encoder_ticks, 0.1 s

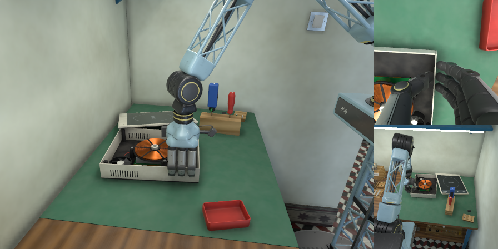R joints 11 47 18 107 -27 32 -64, 698 37 61, -1 -1 -100, 0 100 -1, 1, tips 0 -16 176, 30 9 177, 0 9 178, -30 9 177. Torso joints 561. Base. Camera 685 741 557, 0 -90 -43, -100 -2 4
2170,2580,2258,3261,1738,2407,1317,1,0,-16,176,30,9,177,0,9,178,-30,9,177,561,0,0,2048

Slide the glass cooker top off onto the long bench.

2170,2580,2258,3261,1738,2407,1317,0,0,-4,171,30,6,176,0,1,176,-30,5,176,561,0,0,2048
